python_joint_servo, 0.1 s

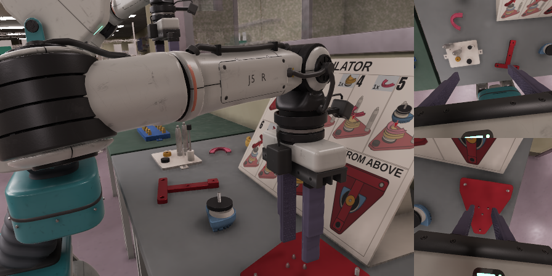R joints -24 106 28 99 105 -91 18, 398 -471 956, 0 0 -100, -3 -100 0, 45. L joints 144 19 -105 86 140 -99 64, 367 67 1173, 0 0 -100, 0 -100 0, 128. Torso joints 304. Base. Camera 127 -811 1238, 35 90 -25, 92 -38 -7
right.servo_j([-0.421, 1.846, 0.488, 1.732, 1.830, -1.580, 0.318])
right.gripper.move(0.045)
left.servo_j([2.521, 0.339, -1.828, 1.508, 2.447, -1.733, 1.123])
left.gripper.move(0.128)
torso.move(0.304)
base.move(0.000, 0.000, 0.000)

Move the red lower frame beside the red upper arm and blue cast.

right.servo_j([-0.439, 1.842, 0.478, 1.734, 1.819, -1.555, 0.315])
left.servo_j([2.520, 0.338, -1.828, 1.507, 2.447, -1.733, 1.123])
